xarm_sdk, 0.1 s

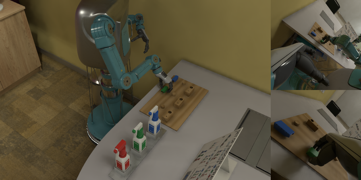R 403 -107 30, 0 0 -100, 88 -47 0, 35, tips 15 22 124, 21 71 126, 4 72 125. L 190 133 183, -32 -92 -22, -80 14 58, 96, tips 15 12 123, 21 -106 124, 4 -106 125. Base. Camera 428 -1448 1281, -12 71 -69, 99 16 -1
right.set_servo_cartesian([403.2, -107.0, 29.5, -179.8, -0.1, 62.2])
right.set_gripper_position(306)
right.move_thumb(15.0, 21.9, 124.3)
right.move_index(21.5, 71.4, 125.6)
right.move_middle(3.9, 71.7, 125.0)
left.set_servo_cartesian([190.3, 132.7, 183.3, 111.0, -51.8, -36.0])
left.set_gripper_position(850)
left.move_thumb(15.2, 12.0, 123.1)
left.move_index(21.2, -105.7, 124.2)
left.move_middle(4.1, -106.2, 125.3)
base.move(0.0, 0.0, 0.0)

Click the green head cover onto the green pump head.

right.set_servo_cartesian([403.4, -107.3, 29.7, -179.9, -0.1, 62.2])
right.set_gripper_position(248)
right.move_thumb(15.0, 25.9, 124.3)
right.move_index(21.5, 66.4, 125.6)
right.move_middle(3.9, 68.7, 124.9)
left.set_servo_cartesian([190.6, 132.5, 183.0, 111.0, -51.8, -36.0])
base.move(-0.2, -0.1, 0.0)
